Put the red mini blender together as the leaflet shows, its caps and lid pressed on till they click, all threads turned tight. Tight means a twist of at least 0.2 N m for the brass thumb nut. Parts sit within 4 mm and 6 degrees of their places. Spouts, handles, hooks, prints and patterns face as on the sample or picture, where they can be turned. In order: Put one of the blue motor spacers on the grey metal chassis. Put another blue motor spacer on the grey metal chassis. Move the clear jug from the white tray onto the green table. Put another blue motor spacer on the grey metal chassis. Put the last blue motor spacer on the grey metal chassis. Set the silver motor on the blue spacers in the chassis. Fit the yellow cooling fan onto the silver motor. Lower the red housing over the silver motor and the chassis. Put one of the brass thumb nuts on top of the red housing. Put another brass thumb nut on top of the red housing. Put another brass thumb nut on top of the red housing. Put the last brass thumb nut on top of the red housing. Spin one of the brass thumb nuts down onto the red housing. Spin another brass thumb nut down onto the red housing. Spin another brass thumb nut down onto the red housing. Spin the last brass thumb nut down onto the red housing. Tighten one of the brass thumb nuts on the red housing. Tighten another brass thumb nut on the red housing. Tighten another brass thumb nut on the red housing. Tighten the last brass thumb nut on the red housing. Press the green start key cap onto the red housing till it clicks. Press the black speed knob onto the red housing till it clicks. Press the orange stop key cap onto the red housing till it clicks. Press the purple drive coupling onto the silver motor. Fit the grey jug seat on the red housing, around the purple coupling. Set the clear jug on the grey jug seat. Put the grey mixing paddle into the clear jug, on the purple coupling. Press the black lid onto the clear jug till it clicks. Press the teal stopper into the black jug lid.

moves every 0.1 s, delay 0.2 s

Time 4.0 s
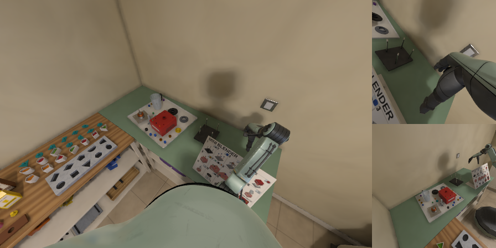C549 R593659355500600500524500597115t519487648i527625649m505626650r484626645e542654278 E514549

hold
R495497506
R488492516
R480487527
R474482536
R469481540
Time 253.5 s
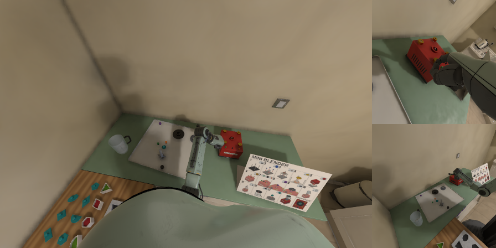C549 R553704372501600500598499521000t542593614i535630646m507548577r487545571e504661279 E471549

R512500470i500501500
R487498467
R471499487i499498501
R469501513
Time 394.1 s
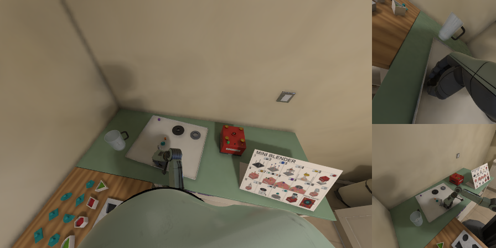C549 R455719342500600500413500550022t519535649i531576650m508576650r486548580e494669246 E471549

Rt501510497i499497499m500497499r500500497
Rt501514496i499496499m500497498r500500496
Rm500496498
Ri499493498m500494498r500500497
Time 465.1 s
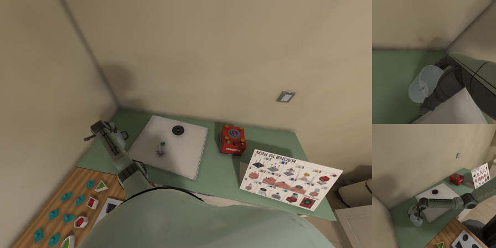C549 R366689380500600500454500589115t519486647i531627649m508622649r487548580e444639294 E471549

Rm500495500
Rt500506501i500496501m500498500
Rt500514503i499493502m500495500r500500497
Rt500520505i499491503m500491501r500500496
Rt500518504i499492502m500490500
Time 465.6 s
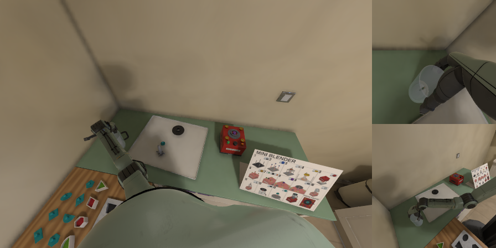C549 R366689380500600499454500589112t520488648i531624650m508615649r487548580e444638294 E471549

Rt500520504i500488503m500485500r500500497
Ri500488502r500500497
Rr500500497
Rt499521504i499491502r500501497
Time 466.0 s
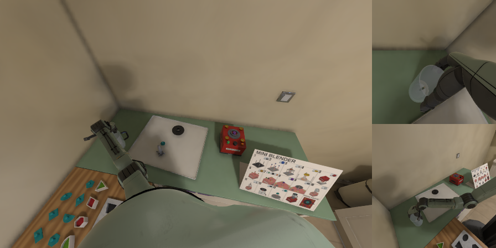C549 R366689380500600499454500589109t520491649i531622650m508615650r487548575e444638294 E471549

R501500499r500501497
R501495499
R500489500r500501497
R500484501
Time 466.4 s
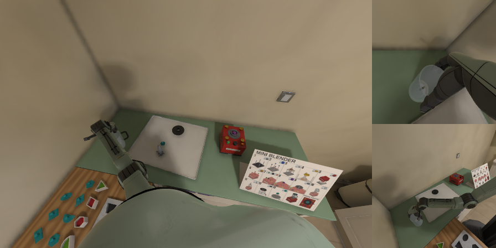C549 R367689380500600499454500589108t519490649i531621650m508615650r487549571e444638294 E471549

R500480501
R500485500r500502499
hold
hold
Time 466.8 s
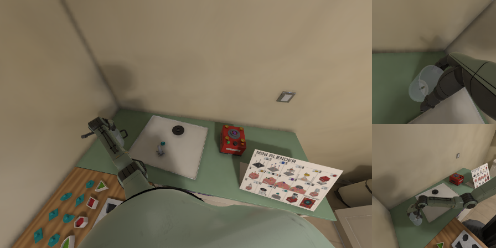C549 R367682380500600499454500589107t519491649i531620650m508615650r487550568e444638294 E471549

hold
R513496501500501500500
R528494501500503500500
R542492501500505500500
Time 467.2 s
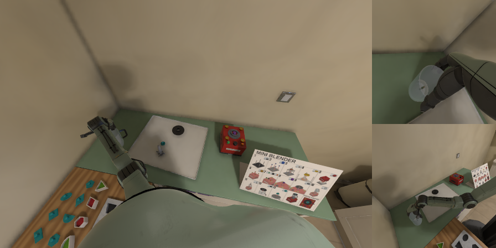C549 R367682380500600499454501589107t519491649i531620650m508615650r487552568e444638294 E471549

R550490502500505500500
R555490503500506499500
R555491502500506499500
R554491502499506499500
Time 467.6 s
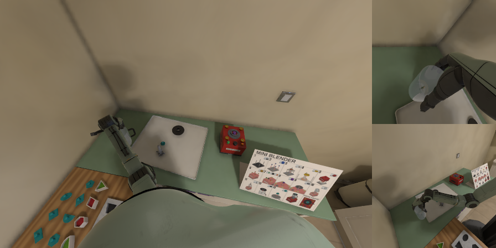C549 R386678381499600500461500592107t519491649i531620650m508615650r487552568e453645292 E471549

R554491502499506499500
R554490502499506499500
R555491502499505499500
R555491502500506499500
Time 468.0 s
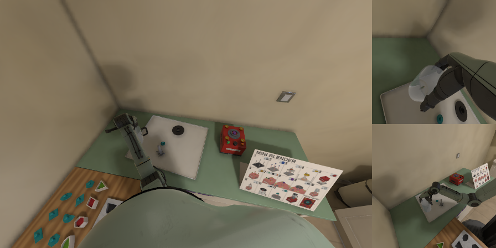C549 R410675382499600500469500595107t519491649i531620650m508615650r487552568e464652289 E471549

R554490502500506499500
R554490502499506499500
R555490503499506499500
R555491503499506499500
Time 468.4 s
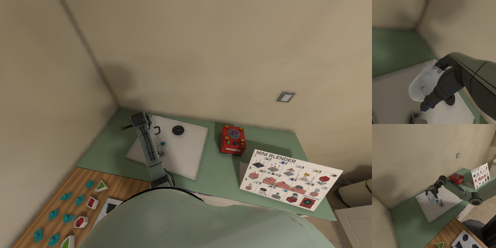C549 R434670383500600500478500597107t519491649i531620650m508615650r487552568e474656286 E471549

R554490502500506499500
R554490502500506499500
R554491502499505499500
R554491502499506499500
